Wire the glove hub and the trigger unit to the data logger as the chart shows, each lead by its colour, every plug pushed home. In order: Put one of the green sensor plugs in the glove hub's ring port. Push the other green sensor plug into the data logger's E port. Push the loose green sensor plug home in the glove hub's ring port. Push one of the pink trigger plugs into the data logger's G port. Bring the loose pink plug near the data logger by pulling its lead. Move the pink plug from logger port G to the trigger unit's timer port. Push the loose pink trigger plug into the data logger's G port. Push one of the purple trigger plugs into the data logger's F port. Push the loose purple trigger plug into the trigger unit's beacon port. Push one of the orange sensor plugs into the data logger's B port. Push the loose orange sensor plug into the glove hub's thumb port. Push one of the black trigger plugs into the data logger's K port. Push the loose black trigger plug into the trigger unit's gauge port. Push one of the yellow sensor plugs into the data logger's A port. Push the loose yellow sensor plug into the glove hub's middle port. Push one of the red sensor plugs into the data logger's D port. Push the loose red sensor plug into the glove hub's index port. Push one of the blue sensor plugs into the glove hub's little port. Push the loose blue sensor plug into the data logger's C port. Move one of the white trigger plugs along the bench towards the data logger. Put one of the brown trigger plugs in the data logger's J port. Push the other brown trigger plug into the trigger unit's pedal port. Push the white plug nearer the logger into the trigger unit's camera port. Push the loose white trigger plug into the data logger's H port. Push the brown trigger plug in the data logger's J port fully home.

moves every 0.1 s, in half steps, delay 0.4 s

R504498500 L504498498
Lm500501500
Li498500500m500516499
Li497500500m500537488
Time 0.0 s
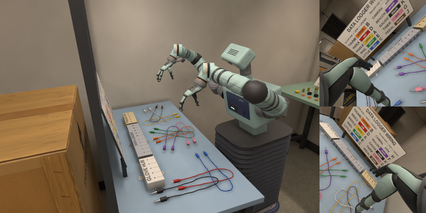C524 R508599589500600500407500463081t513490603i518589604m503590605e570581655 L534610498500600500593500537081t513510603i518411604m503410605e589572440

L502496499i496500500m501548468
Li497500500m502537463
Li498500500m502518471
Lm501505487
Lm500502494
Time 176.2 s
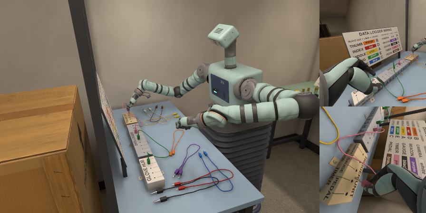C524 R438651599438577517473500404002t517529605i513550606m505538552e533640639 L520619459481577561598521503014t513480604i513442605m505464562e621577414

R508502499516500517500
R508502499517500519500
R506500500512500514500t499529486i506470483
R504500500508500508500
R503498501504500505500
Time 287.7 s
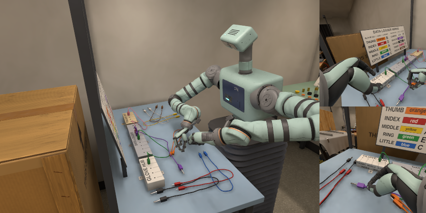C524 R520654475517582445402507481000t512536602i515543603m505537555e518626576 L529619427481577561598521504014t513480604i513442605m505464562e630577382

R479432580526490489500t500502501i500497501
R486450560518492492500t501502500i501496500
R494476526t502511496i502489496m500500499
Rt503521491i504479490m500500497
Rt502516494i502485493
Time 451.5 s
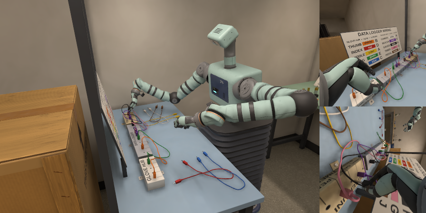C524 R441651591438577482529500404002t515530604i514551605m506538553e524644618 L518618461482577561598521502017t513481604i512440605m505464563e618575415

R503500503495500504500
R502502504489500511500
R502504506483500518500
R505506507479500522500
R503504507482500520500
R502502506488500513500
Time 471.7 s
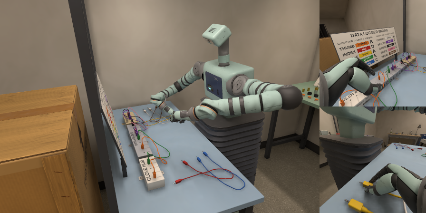C524 R526675602560576526540500408001t513530606i513551607m505537562e535638666 L515618475481577561598521503017t513481604i512440605m505464563e615575430

Rm500500497
hold
Ri501491497m500500497
hold
hold
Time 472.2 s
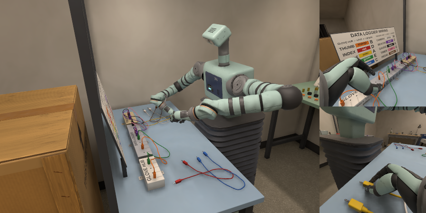C524 R526675602560576526540500408000t514531605i514551605m505537558e536638665 L515618475481577561598521503017t513481604i512440605m505464563e615575430

R501490502m500500498
R501480502
R503468501
R502454499m500501498
R498442494497498508500
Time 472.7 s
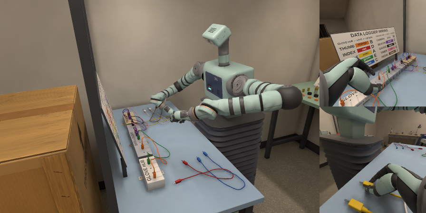C524 R526674602560576526540500408000t513531604i513551605m506537555e535637666 L515618475481577561598521503017t513481604i512440605m505464563e615575430

R494432490495496515500t501511496i502489496e483474507
R487418484491492525500t501510497i502490497e477472503
R482408477487490538500t501512496i502488496e470466500
R480404473483488544500t501514495i502486495e464462496
R480402473482486544500t501516494i502484494e461462490
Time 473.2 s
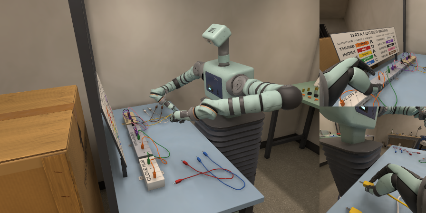C524 R525661601555580525541501409001t513531604i513551605m506538553e532631668 L515618475481577561598521503017t513481604i512440605m505464563e615575430

R480402473481486543500t502517493i503482493e462462486
R480402473479486543500t502519492i503480492e462462481
R479402476477486544500e464462480
R478402479476486542500e466464481
R479402487475492539500t504519492e476468488
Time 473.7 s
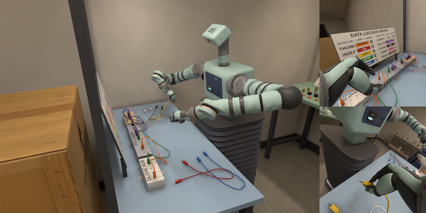C524 R518636593516597516550506414000t513532604i514551605m506538553e522620667 L515618475481577561598521503017t513481604i512440605m505464563e615575430

R479402496474498537500e485472495
R480402504471504536500t508519492i499481491e491476499
R482400508471508534500e494478500
R480400510471510536500e492478497
R478400509472510537500i503482492e488478492
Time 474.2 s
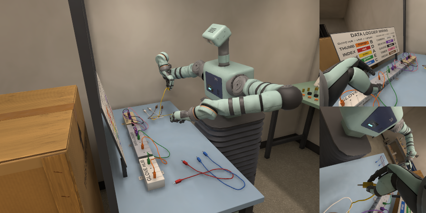C524 R510609588476597494555508417000t510533604i518550605m506538553e514610663 L515618475481577561598521503017t513481604i512440605m505464563e615575430

R480402508474510537500e485478489
R479402507474512537500e483476485
R479400507475512539500t499519491e481476480
R480400508476512540500e479476474
R479402507476514540500e477476471
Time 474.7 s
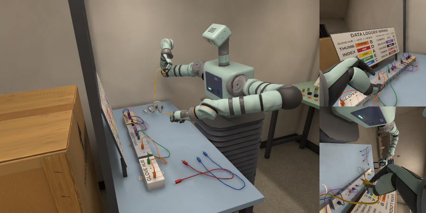C524 R503581589444578474545503411000t518532604i514550605m506538553e512603662 L515618475481577561598521503017t513481604i512440605m505464563e615575430

R477404507477514540500t497518492i502481492e476476467
R479406507479514539500e474480463
R480412504481514538500
R484432504486510529500
R491456504491506519500
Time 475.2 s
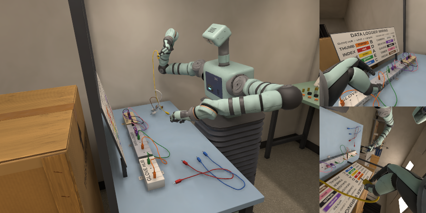C524 R496554590417545468534497406000t518532604i514551605m506538553e506595656 L515618475481577561598521503017t513481604i512440605m505464563e615575430

R497478503494504511500
hold
hold
hold
Rt497518493
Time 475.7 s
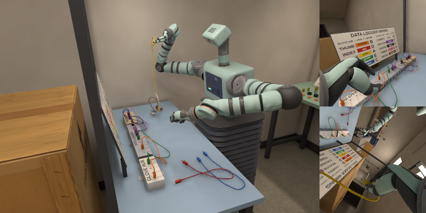C524 R492538591407522471528493404000t517532604i513551605m506538553e502590649 L515618475481577561598521503017t513481604i512440605m505464563e615575430

hold
hold
hold
hold
hold
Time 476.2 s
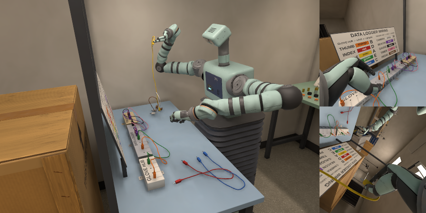C524 R492538591407521471528493404000t516532604i513551605m506538553e502591649 L515618475481577561598521503017t513481604i512440605m505464563e615575430

Rt498518492i504480491
hold
hold
hold
hold
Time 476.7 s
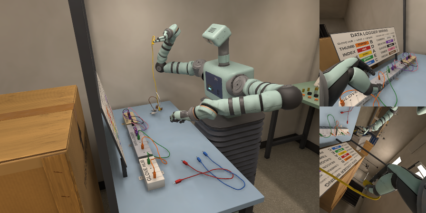C524 R492538591407521471528493404000t515532604i513550605m506538553e502591649 L515618475481577561598521503017t513481604i512440605m505464563e615575430

hold
hold
hold
hold
hold
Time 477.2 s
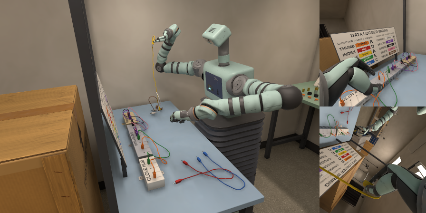C524 R492538591407521471528493404000t514531604i513550605m506538553e502591649 L515618475481577561598521503017t513481604i512440605m505464563e615575430

hold
hold
hold
hold
hold
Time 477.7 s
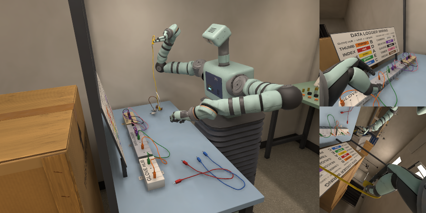C524 R492538591407521471528493404000t513531604i513550605m506538553e502591649 L515618475481577561598521503017t513481604i512440605m505464563e615575430

hold
hold
hold
hold
hold
hold
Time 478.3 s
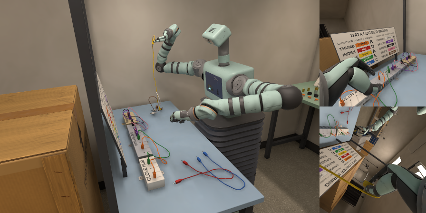C524 R492538591407521471528493404000t513531604i513550605m506538553e502591649 L515618475481577561598521503017t513481604i512440605m505464563e615575430

R503490501
R503480501
R503468501e497472493
R503460501e496468491
R503454503t502520492i504481492e500462494
R503450503e501456493
R503450501e501460491
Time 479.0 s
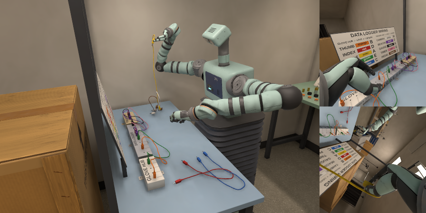C524 R492535591407521471528493404000t513531604i513550605m506538553e502587649 L515618475481577561598521503017t513481604i512440605m505464563e615575430

R503450501e502458488
R503452503e503462490
R503458503e503468490
R503466501
R503478501
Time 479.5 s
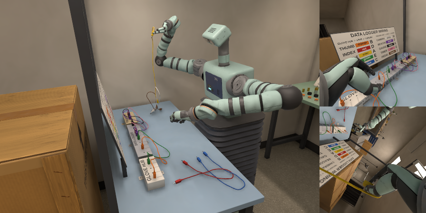C524 R492523591407522472528493404000t514532604i513550605m506538553e502575647 L515618475481577561598521503017t513481604i512440605m505464563e615575430

R503488503
hold
hold
hold
hold
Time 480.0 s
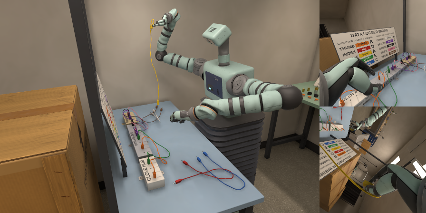C524 R492514591407522472528493404000t514532604i513550605m506538553e503568646 L515618475481577561598521503017t513481604i512440605m505464563e615575430

hold
R503498503
hold
hold
hold
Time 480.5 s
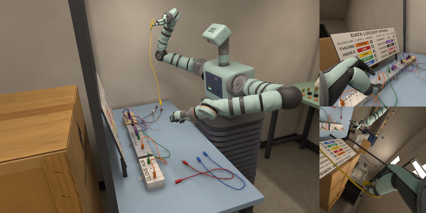C524 R492514591407521472528493404000t514532604i513550605m506538553e503568646 L515618475481577561598521503017t513481604i512440605m505464563e615575430

hold
hold
hold
hold
hold
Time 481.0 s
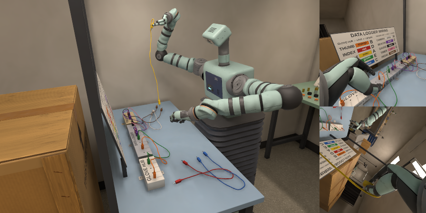C524 R492514591407521472528493404000t514532604i513550605m506538553e503568646 L515618475481577561598521503017t513481604i512440605m505464563e615575430

hold
hold
hold
hold
hold
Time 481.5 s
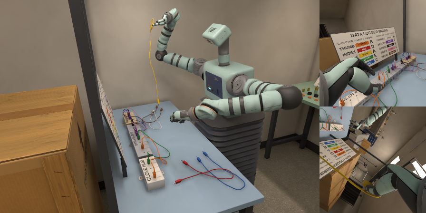C524 R492514591407521472528493404000t514532604i513550605m506538553e503568646 L515618475481577561598521503017t513481604i512440605m505464563e615575430

hold
hold
hold
hold
hold
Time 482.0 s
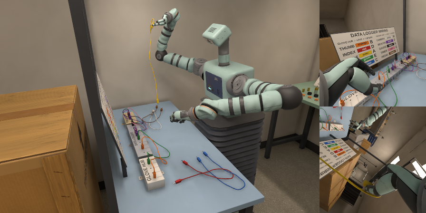C524 R492514591407521472528493404000t514532604i513550605m506538553e503568646 L515618475481577561598521503017t513481604i512440605m505464563e615575430

hold
hold
hold
hold
hold
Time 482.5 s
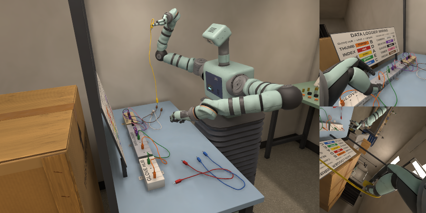C524 R492514591407521472528493404000t514532604i513550605m506538553e503568646 L515618475481577561598521503017t513481604i512440605m505464563e615575430

hold
hold
hold
hold
hold
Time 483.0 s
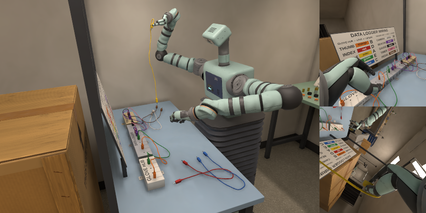C524 R492514591407521472528493404000t514532604i513550605m506538553e503568646 L515618475481577561598521503017t513481604i512440605m505464563e615575430

hold
hold
hold
hold
hold
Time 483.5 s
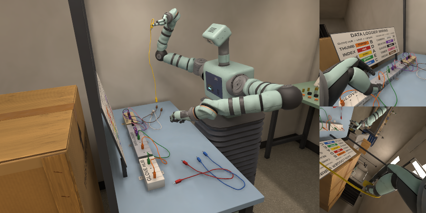C524 R492514591407521472528493404000t514532604i513550605m506538553e503568646 L515618475481577561598521503017t513481604i512440605m505464563e615575430

hold
hold
hold
hold
hold
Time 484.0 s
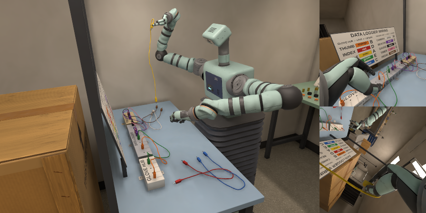C524 R492514591407521472528493404000t514532604i513550605m506538553e503568646 L515618475481577561598521503017t513481604i512440605m505464563e615575430

hold
hold
hold
hold
hold
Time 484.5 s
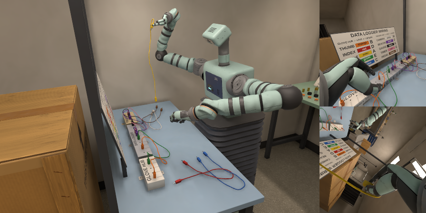C524 R492514591407521472528493404000t514532604i513550605m506538553e503568646 L515618475481577561598521503017t513481604i512440605m505464563e615575430

hold
hold
hold
hold
hold
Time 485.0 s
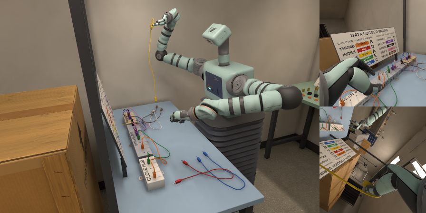C524 R492514591407521472528493404000t514532604i513550605m506538553e503568646 L515618475481577561598521503017t513481604i512440605m505464563e615575430

hold
hold
hold
hold
hold
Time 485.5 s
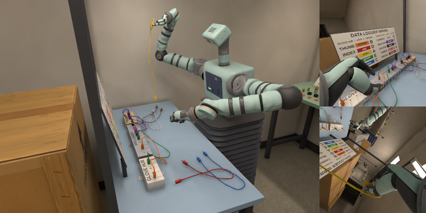C524 R492514591407521472528493404000t514532604i513550605m506538553e503568646 L515618475481577561598521503017t513481604i512440605m505464563e615575430

hold
hold
hold
hold
hold
